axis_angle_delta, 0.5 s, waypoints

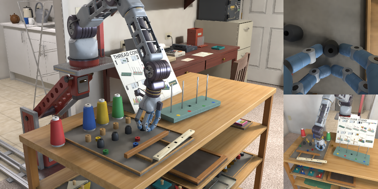R 781 -173 27, -21 0 -98, 4 100 -1, 21, tips 18 -18 146, 18 19 146, -18 6 142, -18 -7 142. Base. Camera 1521 -1093 564, -61 73 -32, 77 64 0

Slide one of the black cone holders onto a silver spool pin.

position: 0.0 0.0 3.3; gripper: 0.6; thumb: 0.0 1.2 -0.5; index: 0.0 -1.8 -0.7; middle: 0.0 -0.4 -0.1; ring: 0.0 0.4 -0.1
base: 0.0 0.0 0.0
